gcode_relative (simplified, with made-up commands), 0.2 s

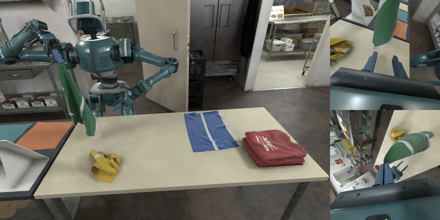R 456 -42 1271, 51 51 -70, -48 -51 -72, 2. L 424 152 980, 10 -84 -53, -99 -12 1, 42. Base. Camera 1353 438 1524, -85 1 -53, 4 100 -5

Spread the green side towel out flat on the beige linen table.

T1 G91 G1 X1.6 Y-0.8 Z0.2 A0.4 B-0.1 C5.4 S4.3
T2 G91 G1 X-3.4 Y0.3 Z3.5 A0.0 B0.0 C0.9 S42.1
